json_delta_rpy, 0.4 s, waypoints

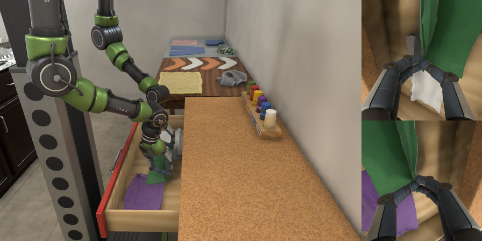R 288 -90 755, 44 0 -90, 90 0 44, 0, tips 0 -16 144, 12 -3 145, -12 -2 145. L 277 107 750, 44 0 -90, -90 0 -44, 0, tips 0 5 144, 12 -8 146, -12 -7 146. Base. Camera 382 -890 1369, -5 89 -45, 100 4 -2

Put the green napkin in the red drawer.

{"right": {"position": {"x": 6.7, "y": -0.4, "z": -12.8}, "rotation": {"roll": 0.1, "pitch": -2.9, "yaw": 0.1}, "thumb": {"thumb_x": 0.0, "thumb_y": 5.5, "thumb_z": -1.9}, "index": {"index_x": 0.0, "index_y": -4.0, "index_z": -2.1}, "middle": {"middle_x": 0.0, "middle_y": -4.5, "middle_z": -2.1}}, "left": {"position": {"x": 6.4, "y": 0.2, "z": -13.3}, "rotation": {"roll": -0.2, "pitch": -2.5, "yaw": 0.0}, "thumb": {"thumb_x": 0.0, "thumb_y": -7.0, "thumb_z": -2.9}, "index": {"index_x": 0.0, "index_y": 4.7, "index_z": -1.8}, "middle": {"middle_x": 0.0, "middle_y": 7.0, "middle_z": -3.1}}, "base": {"forward": -0.1, "left": 0.2, "turn_left": 0.0}}
